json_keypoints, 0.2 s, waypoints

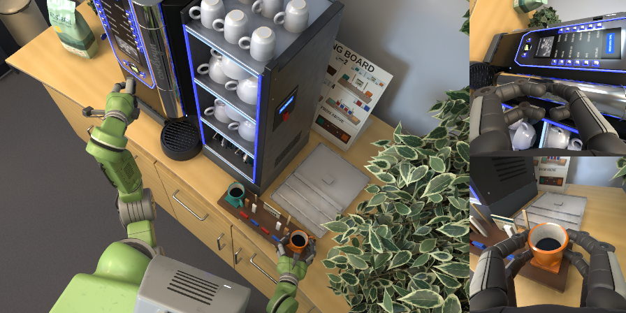R 454 -98 73, 90 17 -40, 18 -98 0, 50, tips 19 -32 146, 18 34 146, -18 31 146, -18 -30 146. L 487 480 520, 80 43 -41, 40 11 91, 0, tips 0 0 147, 18 -11 108, -18 -11 108, -18 11 108. Base. Camera 13 -123 1493, 39 23 -89, 47 -88 -2
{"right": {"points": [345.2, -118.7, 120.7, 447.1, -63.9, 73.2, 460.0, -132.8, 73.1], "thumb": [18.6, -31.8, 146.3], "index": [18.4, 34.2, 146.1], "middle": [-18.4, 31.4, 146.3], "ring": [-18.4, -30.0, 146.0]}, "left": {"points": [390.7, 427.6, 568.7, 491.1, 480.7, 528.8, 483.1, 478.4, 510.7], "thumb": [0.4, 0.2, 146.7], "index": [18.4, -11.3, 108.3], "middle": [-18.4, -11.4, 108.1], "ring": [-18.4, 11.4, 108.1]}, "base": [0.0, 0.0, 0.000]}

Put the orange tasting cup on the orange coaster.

{"right": {"points": [345.2, -119.0, 120.3, 448.3, -71.4, 72.9, 458.5, -125.8, 72.7], "thumb": [18.6, -26.8, 144.8], "index": [18.4, 26.2, 144.6], "middle": [-18.4, 23.9, 144.9], "ring": [-18.4, -23.1, 144.5]}, "left": {"points": [390.9, 427.4, 568.7, 491.3, 480.5, 528.9, 483.3, 478.2, 510.7], "thumb": [0.3, 0.7, 147.2], "index": [18.4, -12.0, 108.9], "middle": [-18.4, -11.7, 108.2], "ring": [-18.4, 11.6, 108.2]}, "base": [0.0, -0.1, 0.000]}
